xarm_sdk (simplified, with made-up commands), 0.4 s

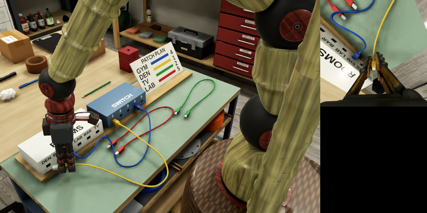R 494 226 50, 7 8 -99, -78 62 -1, 13. Base. Camera -49 496 670, 48 -64 -60, -79 -61 0
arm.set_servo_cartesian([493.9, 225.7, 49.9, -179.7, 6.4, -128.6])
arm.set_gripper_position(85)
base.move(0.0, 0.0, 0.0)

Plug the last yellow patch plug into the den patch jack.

arm.set_servo_cartesian([493.5, 244.1, 46.4, -179.7, 8.1, -156.3])
arm.set_gripper_position(0)
base.move(0.1, 0.0, 0.0)
